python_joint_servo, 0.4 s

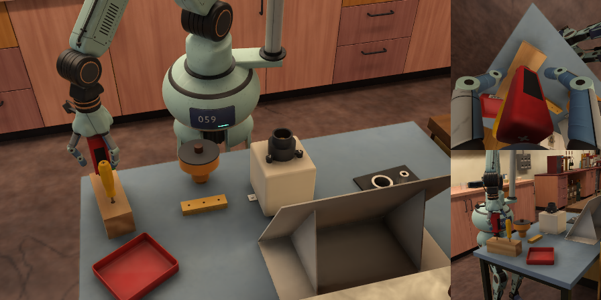R joints 36 26 105 7 42 -152, 373 -286 154, 0 0 -100, -35 94 0, 71, tips 0 -44 147, 38 22 146, -38 22 147. Torso joints 261. Base. Camera 1325 11 886, -79 2 -61, 4 100 -3
arm.servo_j([0.633, 0.454, 1.840, 0.130, 0.729, -2.658])
arm.gripper.move(0.071)
arm.move_thumb(0.000, -0.044, 0.147)
arm.move_index(0.038, 0.022, 0.146)
arm.move_middle(-0.038, 0.022, 0.147)
torso.move(0.261)
base.move(0.000, 0.000, 0.000)

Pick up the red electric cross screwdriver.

arm.servo_j([0.633, 0.453, 1.843, 0.130, 0.725, -2.658])
arm.gripper.move(0.061)
arm.move_thumb(0.000, -0.039, 0.147)
arm.move_index(0.034, 0.019, 0.146)
arm.move_middle(-0.033, 0.020, 0.147)
